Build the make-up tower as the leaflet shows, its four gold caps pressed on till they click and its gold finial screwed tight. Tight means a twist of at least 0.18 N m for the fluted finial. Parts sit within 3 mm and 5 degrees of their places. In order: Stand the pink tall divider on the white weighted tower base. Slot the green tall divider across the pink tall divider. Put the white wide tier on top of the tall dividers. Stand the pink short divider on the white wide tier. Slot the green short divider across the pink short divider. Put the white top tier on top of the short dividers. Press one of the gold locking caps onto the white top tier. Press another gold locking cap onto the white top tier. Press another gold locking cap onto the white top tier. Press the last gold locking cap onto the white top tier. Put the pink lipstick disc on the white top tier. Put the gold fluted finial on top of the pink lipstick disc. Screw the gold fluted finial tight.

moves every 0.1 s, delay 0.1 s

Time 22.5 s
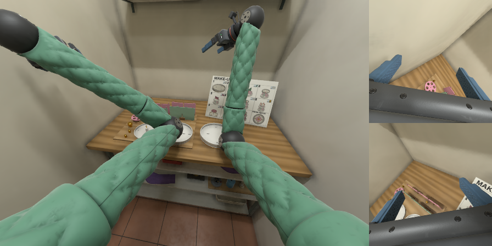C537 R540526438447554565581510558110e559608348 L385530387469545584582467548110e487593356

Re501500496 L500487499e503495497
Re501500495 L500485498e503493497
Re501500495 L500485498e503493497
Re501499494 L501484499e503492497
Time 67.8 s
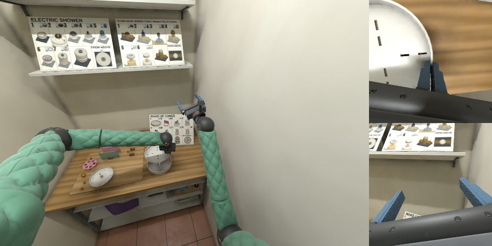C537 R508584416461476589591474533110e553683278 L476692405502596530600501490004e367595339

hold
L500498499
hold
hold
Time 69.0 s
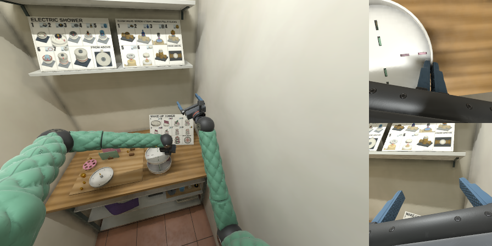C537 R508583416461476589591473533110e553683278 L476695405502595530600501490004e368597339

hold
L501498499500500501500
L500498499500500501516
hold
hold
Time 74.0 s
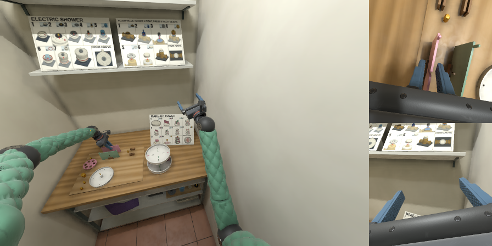C537 R509583416461476589591474533110e555683278 L346710436536593507519500402023e347601319

hold
L501497499500500501477
hold
L502497499500500500500
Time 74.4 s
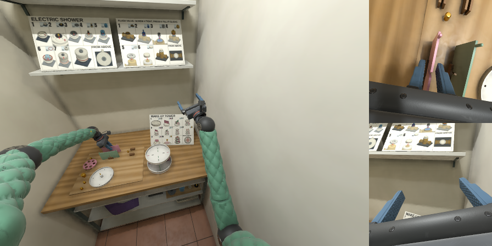C537 R509583416461476589591473533110e555683278 L346711436536593507519500402023e348601319

hold
hold
hold
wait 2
L501488498
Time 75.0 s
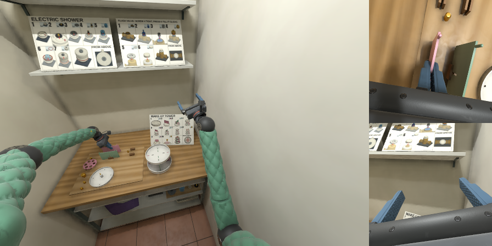C537 R509583416461476589591473533110e555683278 L346711436536593507519500402004e348601320

L501477499
L501462498e496485502
L506453498e493479500
L519455494
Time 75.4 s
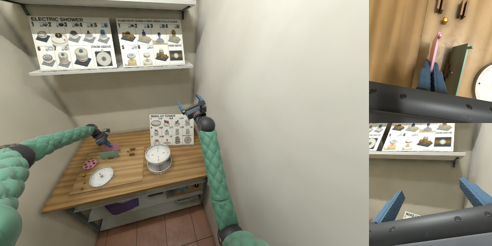C537 R509583416461476589591473533110e555683278 L346703436536593507519500402004e344596317

L535464490
L544475488
L550479488
L552483487
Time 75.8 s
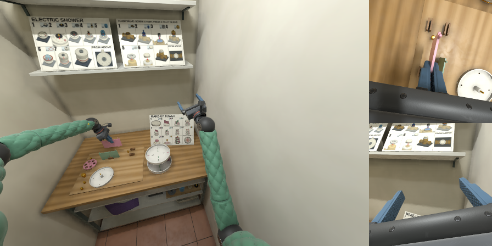C537 R509584416461476589591473533110e555683278 L359688433535593507519501402004e336586311

L551483487500499500500
L552484487e502495505
L552485486e504495508
L553485486e505496508
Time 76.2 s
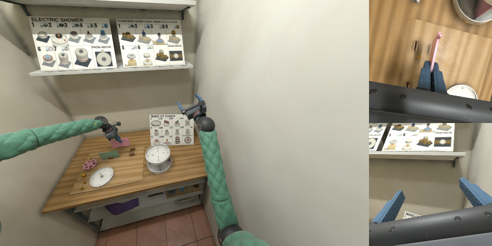C537 R509584416461476589591473533110e555683278 L380682427535593508520501402004e333582308

L551486486499500499500
L551486486
L552487486
L552487487
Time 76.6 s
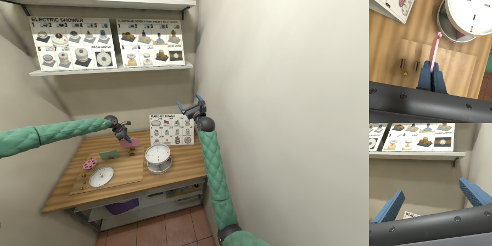C537 R509583416461476589591474533110e555683278 L403676421535593507520500402004e333579309

L554488487e512499517
L552490487500499500500
L552491486
L554492485
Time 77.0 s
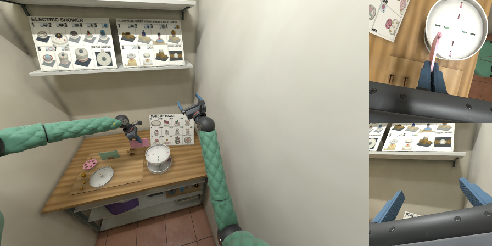C537 R508583416461476589591474533110e554683278 L425672416535593507521500402004e336578314

L554492486
L552493486e520504523
L549496487e520502523
L534507491
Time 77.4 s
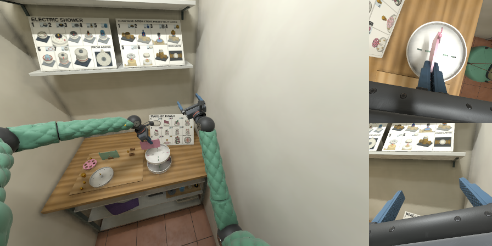C537 R508583416461476589591474533110e554683278 L447670410535593507521500402004e342578321

L515516495
L504512497
hold
hold
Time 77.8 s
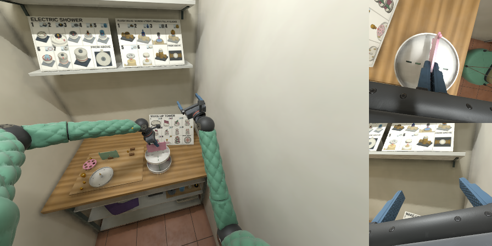C537 R508583416461476589591474533110e553683278 L456674408535593507521499402004e345580325

hold
L502498499
hold
hold
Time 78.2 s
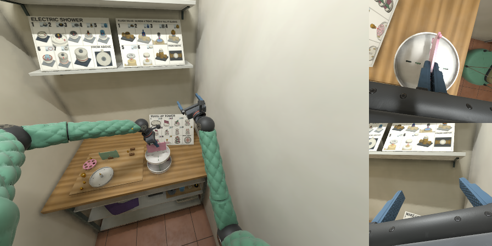C537 R508583416461476589591474533110e554683278 L456674408536593507521500402004e346580325

hold
hold
L501502498
L502506498
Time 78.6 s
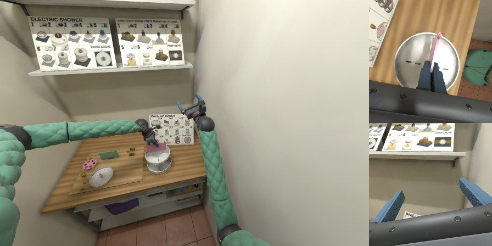C537 R508583416461476589591473533110e554683278 L456675408536593507521500402004e346581325

L501509499
L501509499
L501509499
L501507499
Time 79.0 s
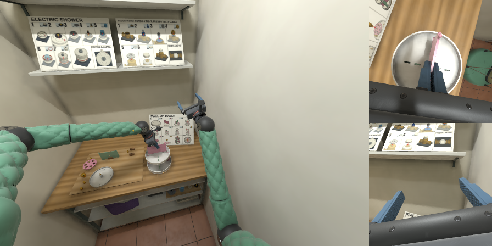C537 R508583416461476589591474533110e554683278 L456679408536593507521499402004e347582325

L501503499
hold
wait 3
L500498498
hold
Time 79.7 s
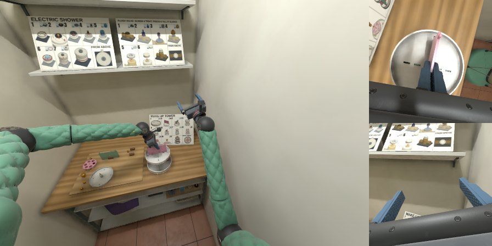C537 R508583416461476589591474533110e554683278 L456681408536593507521500402004e347583326

hold
hold
L501499498
L502500498
L501502498
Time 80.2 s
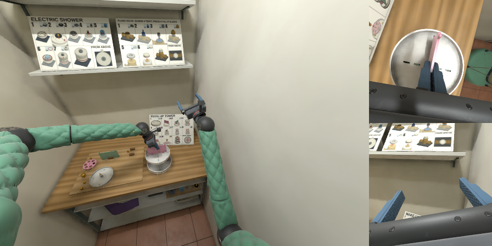C537 R508583416461476589591473533110e554683278 L456681407536593507521500402004e347583325

L501502499
L501502499
L501501499
hold
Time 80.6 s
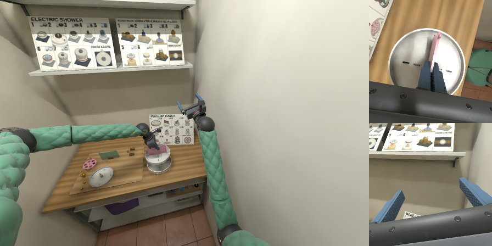C537 R508583416461476589591473533110e554683278 L456683407536593507521500402004e347584326

L501499498
hold
hold
L501499499500500500520
hold
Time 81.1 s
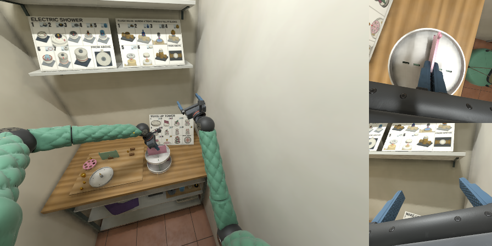C537 R508583416461476589591473533110e554683278 L456683407536593508521500402004e347584326

hold
hold
hold
hold
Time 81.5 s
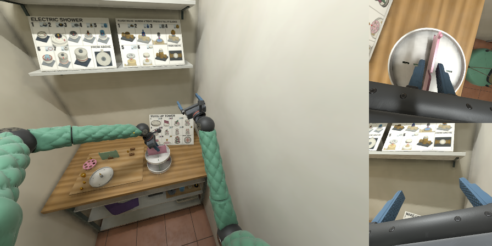C537 R508583416461476589591473533110e554683278 L456683407536593507521500402024e347585326

hold
L501485498
L500471498501500500504
L492461500e494484497
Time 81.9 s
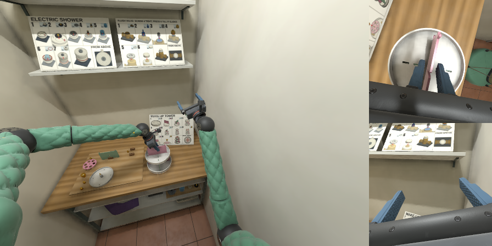C537 R508583416461476589591474533110e554683278 L456681407536593507521500402024e347584325

L482462500500500501508
L467473502
L456490503499500500503
L449501504
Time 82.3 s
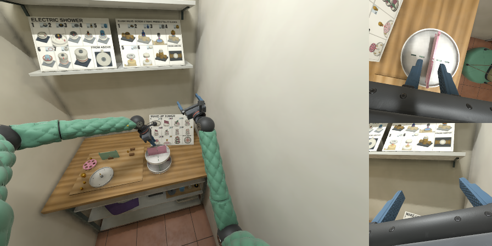C537 R508583416461476589591474533110e554683278 L448668408535593508521501402032e341577320

L449506505
L451510504e490502486
L453512503e492502488
L453513503e494504490
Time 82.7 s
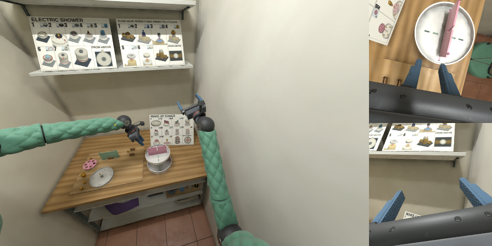C537 R508583416461476589591473533110e555683278 L423671411535593507521500402035e333577309

L453513503500500501504
L452513503
L453514503
L452514504500500501497
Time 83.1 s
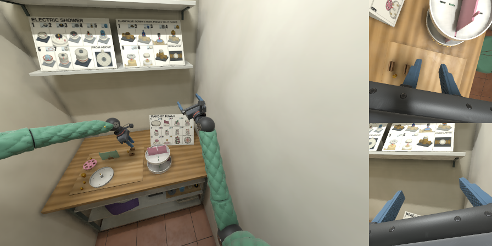C537 R508584416461476589591473533110e555683278 L405677413535593507521500402039e330578305

L452515504
L454513504e502507501
L453513503e502505501
L452513503
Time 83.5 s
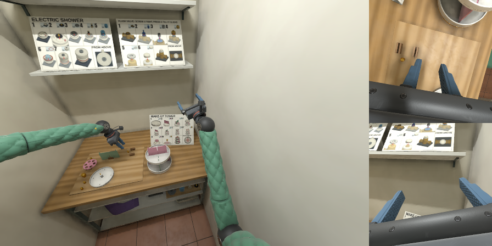C537 R509584416461476589591473533110e555683278 L382685416535594507521499402036e328580301

L451513503
L453513503
L454513503
L460511503
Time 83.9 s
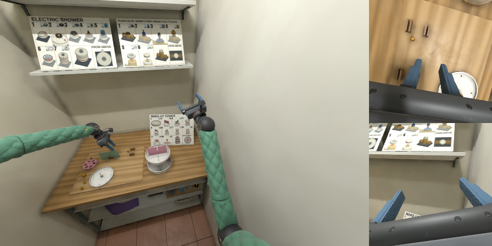C537 R509583416461476589591473533110e555683278 L363690418535594507521499402036e328582300

L469508502
L485503501
hold
hold
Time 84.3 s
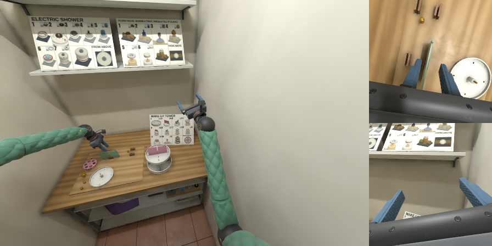C537 R509583416461476589591473533110e555683278 L349695420535594507521500402036e329585301

hold
L496505498500500501494
L490513498500500501487
L487520498500501500500
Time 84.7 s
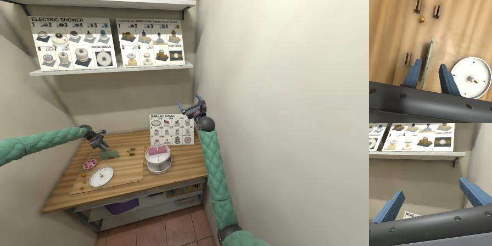C537 R509583416461476589591474533110e555683278 L348696420534594507521500402035e329586301

L487521499e516517518
L492521498
L498517499
L501513498
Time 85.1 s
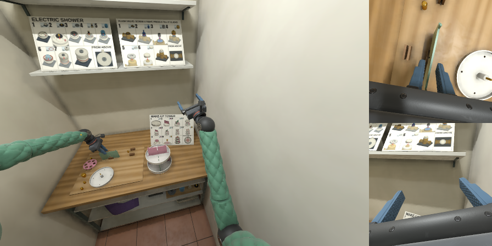C537 R509584416461476589591473533110e555683278 L343706419534594507520499402023e333591304

L502509498
L501504499
hold
hold
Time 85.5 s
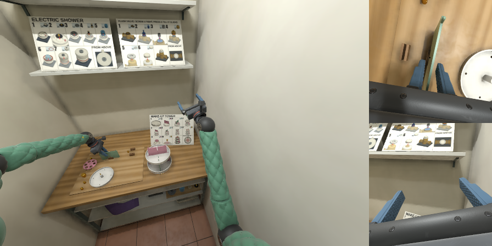C537 R509584416461476589591473533110e555683278 L343711420534594507520500402023e334594306

L501497498500500501477
hold
hold
hold
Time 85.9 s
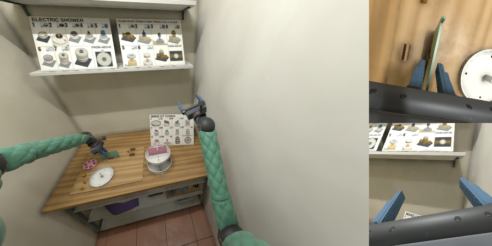C537 R509584416461476589591473533110e555683278 L343711419534594507520500402023e334593306

L501498499
hold
hold
hold
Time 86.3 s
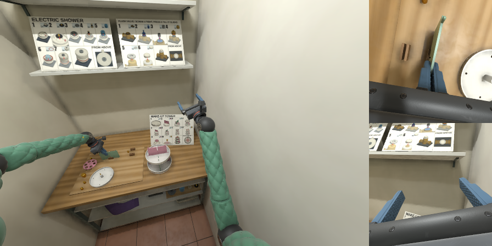C537 R509584416461476589591473533110e555683278 L343711419534594507520500402003e334593306

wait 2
L501488499
L501477499
L502462499
L506452498501498500500
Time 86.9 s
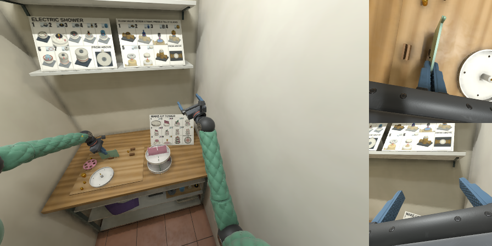C537 R509584416461476589591473533110e555683278 L343707419533594507520500402003e333591304

L519453496500493500500
L534463494500487499500
L545472495500483499500
L547477495500481500500e497489498
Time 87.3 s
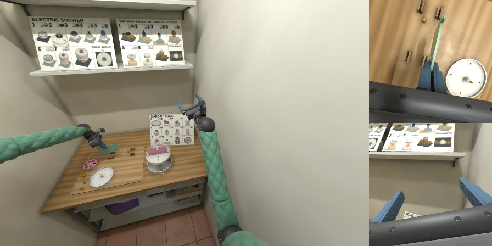C537 R509584416461476589591473533110e556683278 L351690418532594511530500405003e326582297

L548479494500481500500e499491502
L548478494500481500500e500491503
L548479493500481500500
L547479493500481499500
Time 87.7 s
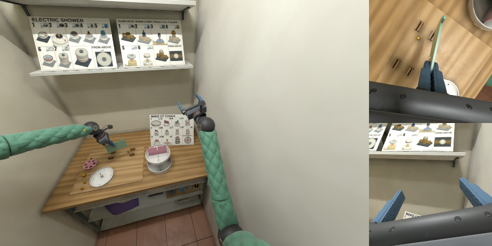C537 R509584417461476589591474533110e555683278 L371681416528594519556501417003e323575294

L548479493500481499500
L548479493500481500500
L548479493500481500500
L547479493500482499500
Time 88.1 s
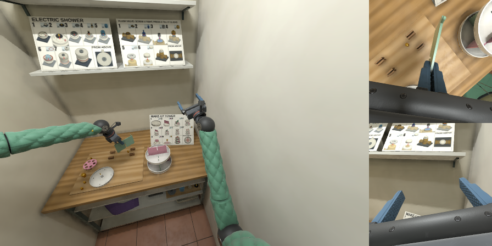C537 R509583416461476589591473533110e555683279 L391672414522594527577500436003e323573295

L548479493500481499500e511498521
L546480493499481500500
L548478493499481500500
L548479492500481500500
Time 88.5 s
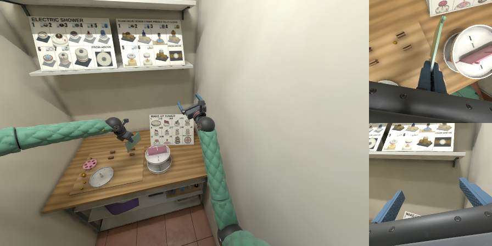C537 R509583417461476589591474533110e555683278 L411664411514594532592500460003e326571301

L548479492500481500500
L548480492500480500500e523501534
L546482493500481501500
L547484492500481500500
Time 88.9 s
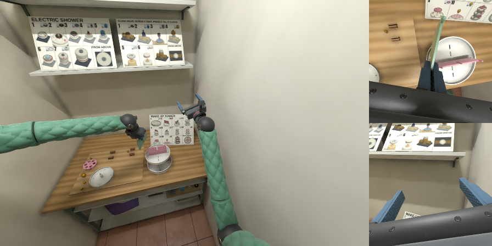C537 R508583416461476589591474533110e554683278 L431656407504594534599500488003e333572312

L548489491500481500500
L545494492500482500500e534507537
L529506494500488500500
L514515497500494500500
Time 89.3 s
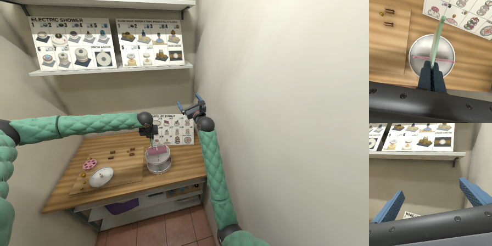C537 R508583416461476589591474533110e554683278 L450652404495594534599500516003e345574326

L504513497
L501503498
hold
hold
